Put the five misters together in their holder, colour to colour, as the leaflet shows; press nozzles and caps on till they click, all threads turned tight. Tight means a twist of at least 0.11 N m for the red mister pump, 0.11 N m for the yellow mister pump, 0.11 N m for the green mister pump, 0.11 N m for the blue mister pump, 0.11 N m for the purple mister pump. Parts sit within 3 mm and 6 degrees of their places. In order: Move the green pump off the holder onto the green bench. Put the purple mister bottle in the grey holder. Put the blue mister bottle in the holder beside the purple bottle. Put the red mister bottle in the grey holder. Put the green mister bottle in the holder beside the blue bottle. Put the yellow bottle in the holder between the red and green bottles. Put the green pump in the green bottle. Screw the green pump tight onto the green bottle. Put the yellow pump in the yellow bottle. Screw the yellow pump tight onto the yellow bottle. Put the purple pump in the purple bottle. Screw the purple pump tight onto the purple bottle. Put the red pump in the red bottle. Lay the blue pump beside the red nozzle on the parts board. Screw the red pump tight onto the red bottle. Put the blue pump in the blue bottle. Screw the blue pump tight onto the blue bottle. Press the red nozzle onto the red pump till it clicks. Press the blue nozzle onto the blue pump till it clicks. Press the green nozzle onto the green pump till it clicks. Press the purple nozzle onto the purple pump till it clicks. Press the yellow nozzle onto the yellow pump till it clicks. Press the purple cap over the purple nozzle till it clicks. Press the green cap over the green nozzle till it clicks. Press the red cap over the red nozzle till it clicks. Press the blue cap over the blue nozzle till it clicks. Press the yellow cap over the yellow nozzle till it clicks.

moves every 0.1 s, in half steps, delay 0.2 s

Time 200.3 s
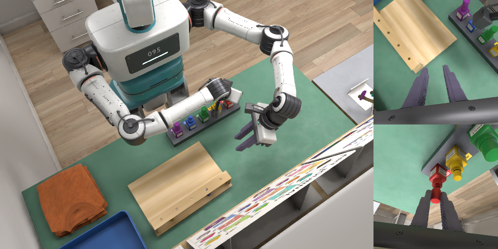C563 R537768422526583549412500547020e452719356 L538750358460591499497500600033e569703432

R500514500
R500512500
R500516500500500502500
R500518500
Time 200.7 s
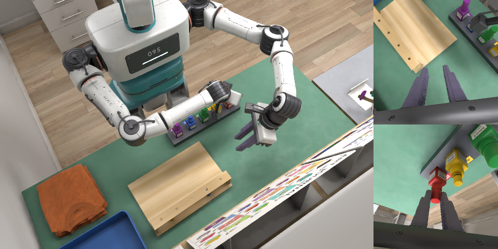C563 R537771423527583550412500547020e452720356 L538750358460591498497500600033e569703433

R500512498
R500498498
R500484500
R500482500
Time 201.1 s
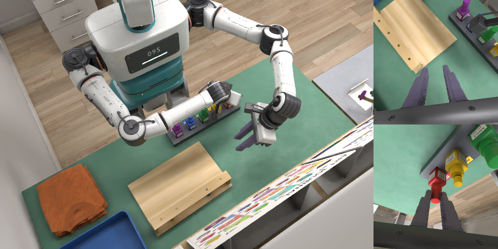C563 R537771422526583550412500547020e452720356 L538750358460591498497500600033e569703433

hold
R500498500
hold
R500500500
R500508500
R500516500500500500513
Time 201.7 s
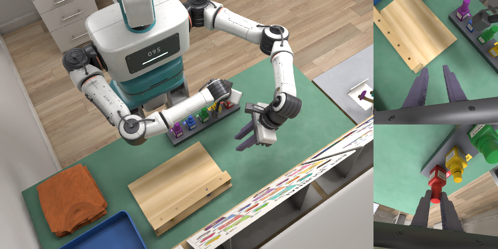C563 R537769423526583550412499547020e453719356 L538750358459591498497500600033e569703433

R500514500
hold
hold
hold
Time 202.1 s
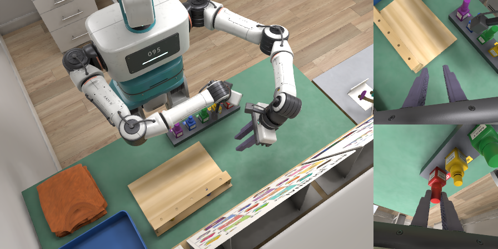C563 R537771423526583550412499547020e452720356 L538750358459591498497500600033e569703433

hold
R500498500
R500492500
R500482500
